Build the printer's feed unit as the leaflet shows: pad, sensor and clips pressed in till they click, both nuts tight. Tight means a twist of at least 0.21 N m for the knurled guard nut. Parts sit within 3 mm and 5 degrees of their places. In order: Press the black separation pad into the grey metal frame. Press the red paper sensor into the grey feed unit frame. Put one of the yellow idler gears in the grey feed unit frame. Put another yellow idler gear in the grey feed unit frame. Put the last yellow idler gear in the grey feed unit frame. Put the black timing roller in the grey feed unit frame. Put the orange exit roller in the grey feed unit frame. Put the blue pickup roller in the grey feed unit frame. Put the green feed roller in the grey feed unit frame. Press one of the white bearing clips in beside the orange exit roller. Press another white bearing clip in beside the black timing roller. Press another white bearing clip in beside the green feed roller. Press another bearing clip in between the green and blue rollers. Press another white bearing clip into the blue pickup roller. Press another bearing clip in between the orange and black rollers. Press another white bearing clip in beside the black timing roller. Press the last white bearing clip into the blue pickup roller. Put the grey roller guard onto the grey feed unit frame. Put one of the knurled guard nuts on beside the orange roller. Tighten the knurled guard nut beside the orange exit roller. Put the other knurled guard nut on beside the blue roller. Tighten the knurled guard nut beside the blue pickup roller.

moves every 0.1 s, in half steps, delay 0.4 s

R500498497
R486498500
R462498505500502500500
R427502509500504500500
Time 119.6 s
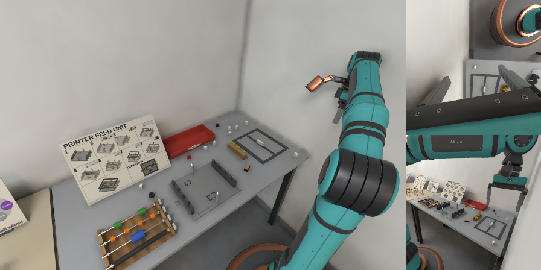C538 R648620431500600500436500423110

R395506513500506500500
R373512513502506501500
R362516507502506501500
R361522502502506501500
R360526496502506501500
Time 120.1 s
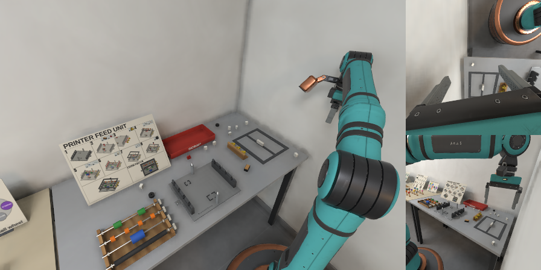C538 R640621433500600500435500424110

R360530489502506501500
R362532483500508503500
R363534476500508503500
R364536470500508503500
R366536461502506501500
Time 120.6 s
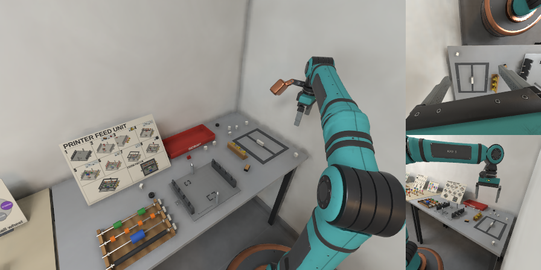C538 R608626435501600500431500427110

R368536458502506501500
R370532449500506503500
R371530443500508503500
R376524436500508503500
R381520432500508503500
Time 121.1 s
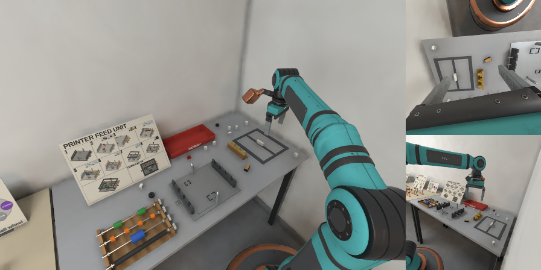C538 R576635429501600500427501432110

R401512439500506503500
R426506449500504503500
R456500466
hold
R495498494
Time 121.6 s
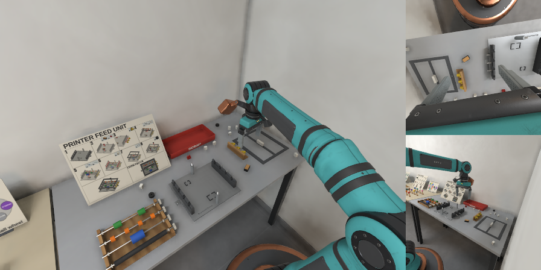C538 R547641415501600500423501436110

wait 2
R501498498500502500500
R501498498500502500460
R507512505500498500460
R517536514500490500460
R531570529500482500477
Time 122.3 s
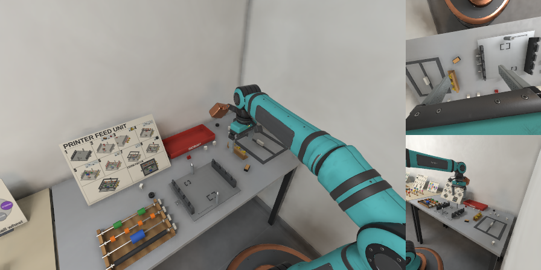C538 R539642410500600500422500437110

R541600542500474500500
R548622549500470500500
R552630552500468500500
R551632549500468500500
R550630548501468498500
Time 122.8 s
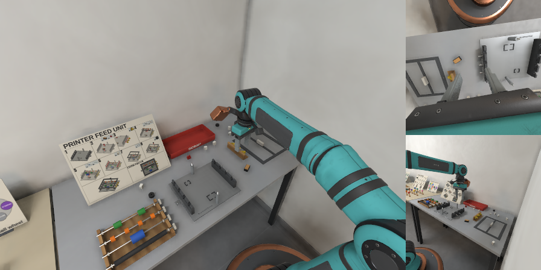C538 R542648413500600500426500433053

R538614537503476500500
R525590523503486500500
R513554509
R504524501
hold
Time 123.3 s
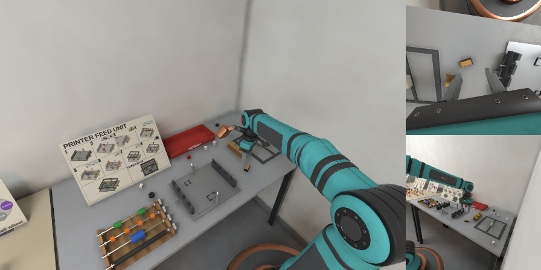C538 R553678425500600499445499417053

hold
R501496498500500500500
hold
R501504498
R500516497
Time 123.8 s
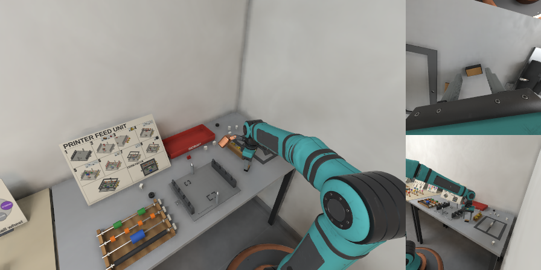C538 R556691428500600500450500414053

R500524497
R500526497
R500520497
R500512497
R500504497
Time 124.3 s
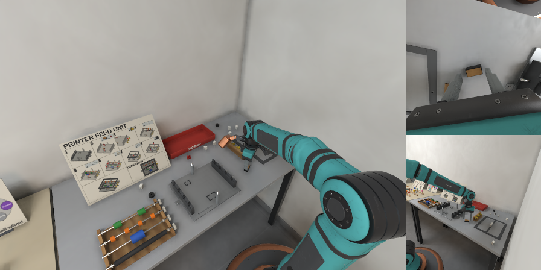C538 R556692428500600500450500414053

hold
R501498498500500500475
hold
hold
hold
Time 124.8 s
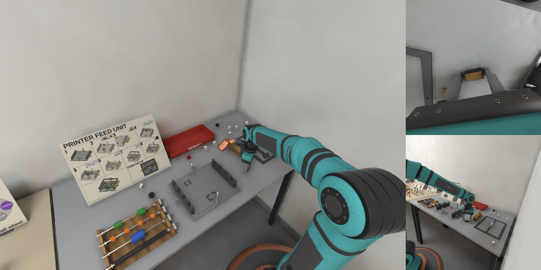C538 R556697428500600500450500414053

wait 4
R500496497
hold
R501496496
R501496496
hold
hold
R500494497
R495472494
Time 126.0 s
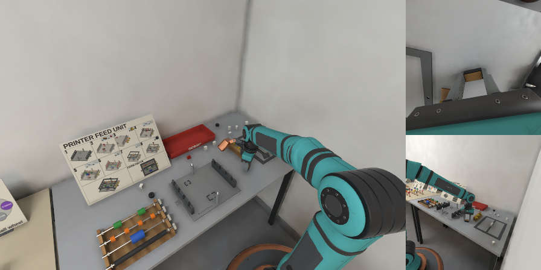C538 R556697428500600500450500414039

R486448485500502500500
R461426462500510500500
R433420435500518500500
R411428415500524500500
R399442404500528500500
